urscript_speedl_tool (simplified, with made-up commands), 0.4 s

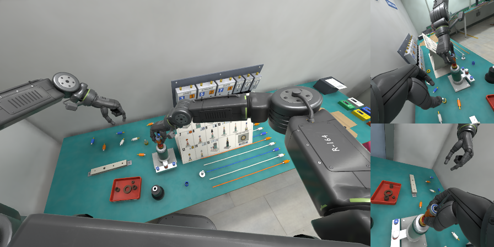R -112 511 302, -8 97 -23, -91 2 41, 14, tips 13 25 104, 19 51 105, 5 53 105, -9 36 47, -18 35 43. L -277 444 359, 13 96 -26, -90 1 -44, 17, tips 13 -19 104, 13 -60 105, 6 -36 62, -9 -34 55, -18 -33 50. Base. Head 4 52. Camera 700, 0 79 61, 100 0 0

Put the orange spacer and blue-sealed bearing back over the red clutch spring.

right: speedl(in_tool([-0.004, 0.000, 0.016, 0.00, 0.00, 0.00]), a=5)
right: rq_move(255)
right: set_thumb([0.000, 0.000, 0.000])
right: set_index([0.000, 0.000, 0.000])
right: set_middle([0.000, 0.000, 0.000])
right: set_ring([0.000, 0.000, 0.000])
right: set_little([0.000, 0.000, 0.000])
left: speedl(in_tool([0.000, 0.000, 0.000, 0.00, 0.00, 0.00]), a=5)
left: rq_move(201)
left: set_thumb([0.000, 0.000, 0.000])
left: set_index([0.000, 0.000, 0.000])
left: set_middle([0.000, 0.000, 0.000])
left: set_ring([0.000, 0.000, 0.000])
left: set_little([0.000, 0.000, 0.000])
set_base([0.000, 0.000, 0.000])
set_head([0.00, 0.00])
